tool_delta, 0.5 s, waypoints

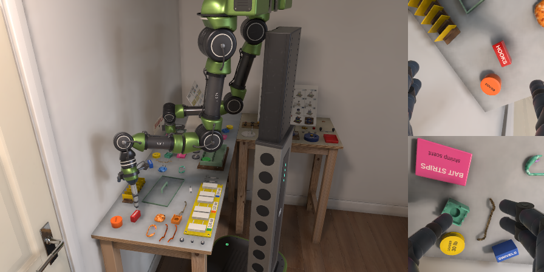R -195 812 1596, 3 99 -14, 17 -14 -98, 55, tips 0 -37 146, 12 36 147, -12 36 147. L -321 750 1069, -20 94 28, 55 34 -77, 126, tips 0 75 145, 12 -74 147, -12 -74 147. Base. Camera 893, 0 42 91, 100 1 0

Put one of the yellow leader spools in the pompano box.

R408452498516501481500t500500500i500499500m500500500 L500500500
